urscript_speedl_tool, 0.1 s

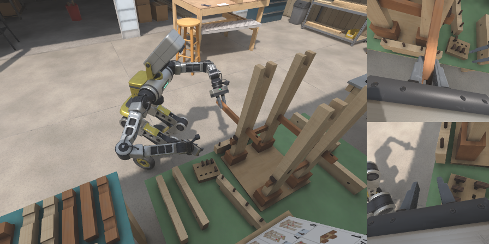R 89 919 693, 51 68 52, 73 -2 -68, 39. L 250 754 898, 29 74 -60, -90 0 -43, 19. Base. Camera 1077, -1 71 71, 100 1 0

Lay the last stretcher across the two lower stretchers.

speedl(in_tool([0.000, 0.000, 0.000, 0.00, 0.00, 0.00]), a=5) # right
rq_move(165) # right
speedl(in_tool([0.128, 0.001, 0.120, 0.00, 0.00, 0.00]), a=5) # left
rq_move(255) # left
set_base([0.000, 0.000, 0.00])
